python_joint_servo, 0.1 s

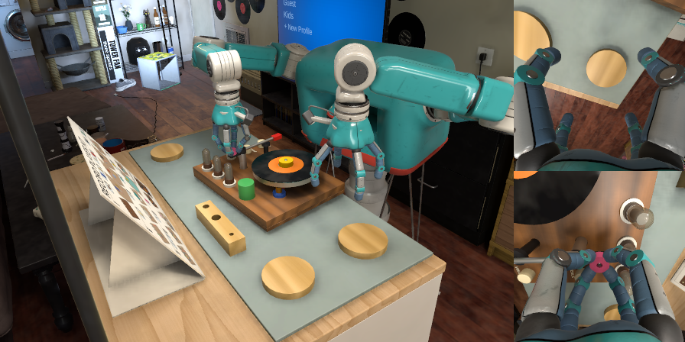R joints 106 39 -73 84 -76 95 -61, 497 -77 110, 1 0 -100, 64 -77 0, 17, tips 0 -15 123, 15 0 123, 0 15 123, -15 0 123. L joints 101 69 -66 94 -73 104 -73, 489 283 168, 1 -1 -100, -54 -84 0, 110, tips 0 62 123, 62 0 123, 0 -62 123, -61 0 123. Torso joints 273. Base. Camera 1059 710 584, -55 -68 -49, -75 65 -6
right.servo_j([1.857, 0.682, -1.272, 1.473, -1.331, 1.662, -1.068])
right.gripper.move(0.017)
right.move_thumb(0.000, -0.015, 0.123)
right.move_index(0.015, 0.000, 0.123)
right.move_middle(0.000, 0.015, 0.123)
right.move_ring(-0.015, 0.000, 0.123)
left.servo_j([1.763, 1.204, -1.146, 1.634, -1.273, 1.819, -1.268])
left.gripper.move(0.110)
left.move_thumb(0.000, 0.062, 0.123)
left.move_index(0.062, 0.000, 0.123)
left.move_middle(0.000, -0.062, 0.123)
left.move_ring(-0.061, 0.000, 0.123)
torso.move(0.273)
base.move(0.000, 0.000, 0.000)

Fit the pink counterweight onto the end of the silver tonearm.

right.servo_j([1.852, 0.681, -1.274, 1.477, -1.335, 1.657, -1.066])
right.gripper.move(0.002)
right.move_thumb(0.000, -0.005, 0.117)
right.move_index(0.000, 0.000, 0.114)
right.move_middle(0.000, 0.000, 0.114)
right.move_ring(0.001, 0.000, 0.115)
left.move_index(0.062, 0.000, 0.124)
left.move_ring(-0.062, 0.000, 0.123)
